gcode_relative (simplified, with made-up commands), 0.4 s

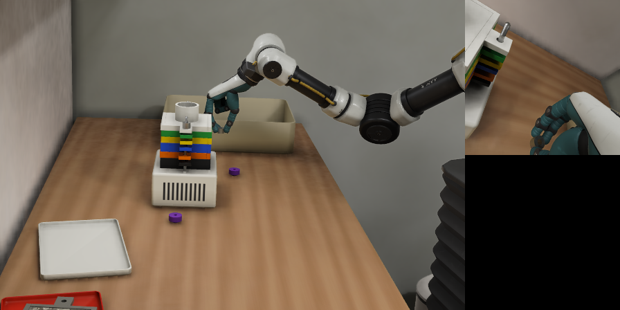R 541 -531 117, 0 0 -100, 86 -50 0, 9, tips 14 34 124, 24 58 125, 6 58 125, -10 41 58, -21 40 53. Base. Camera 948 1263 623, -23 -93 -30, -97 22 5

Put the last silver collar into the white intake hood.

G91 G1 X44.3 Y37.0 Z73.0 A0.1 B0.0 C1.1 S0.0
M100 (ring) 0.1 0.8 -1.4
M100 (little) -0.4 1.0 -0.7
